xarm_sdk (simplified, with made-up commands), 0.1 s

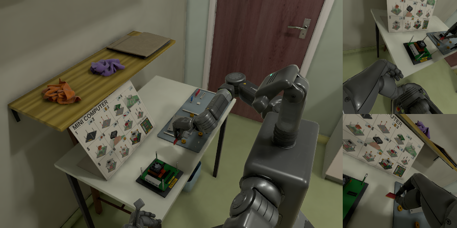R 450 -138 116, 20 -3 -98, 95 -25 20, 0, tips 15 40 123, 17 51 125, 6 45 63, -10 43 56, -22 42 50. L 332 255 95, -42 -66 -63, -90 23 37, 20, tips 15 -29 124, 21 -64 125, 4 -64 125, -12 -65 122, -27 -67 109. Base. Camera 43 653 990, 37 -67 -64, -87 -49 0
right.set_servo_cartesian([449.8, -138.4, 116.0, 168.6, -1.3, 75.3])
right.set_gripper_position(0)
right.move_thumb(14.8, 40.0, 123.3)
right.move_index(16.8, 51.5, 125.4)
right.move_middle(6.3, 44.8, 62.5)
right.move_ring(-9.9, 42.9, 55.7)
right.move_little(-21.9, 42.1, 50.5)
left.set_servo_cartesian([332.0, 255.0, 94.7, 149.2, -43.3, -81.9])
left.set_gripper_position(174)
left.move_thumb(15.3, -29.3, 124.3)
left.move_index(20.9, -64.0, 125.1)
left.move_middle(4.1, -63.9, 125.5)
left.move_ring(-12.4, -64.8, 121.7)
left.move_little(-27.4, -66.9, 109.1)
base.move(0.0, 0.0, 0.0)

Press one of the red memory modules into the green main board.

right.set_servo_cartesian([440.4, -86.9, 115.8, 168.5, -1.4, 74.2])
right.move_thumb(20.6, 65.8, 111.1)
right.move_index(21.8, 25.1, 111.1)
right.move_middle(6.3, 44.3, 62.7)
right.move_ring(-10.0, 43.2, 55.7)
right.move_little(-21.5, 42.1, 50.4)
left.set_servo_cartesian([332.2, 255.4, 94.9, 149.2, -43.3, -81.8])
left.set_gripper_position(173)
left.move_thumb(15.3, -29.5, 124.3)
left.move_index(20.9, -63.7, 125.6)
left.move_middle(4.1, -63.8, 125.5)
left.move_ring(-12.4, -65.3, 121.7)
left.move_little(-27.3, -66.7, 109.0)
base.move(0.1, 0.1, 0.0)
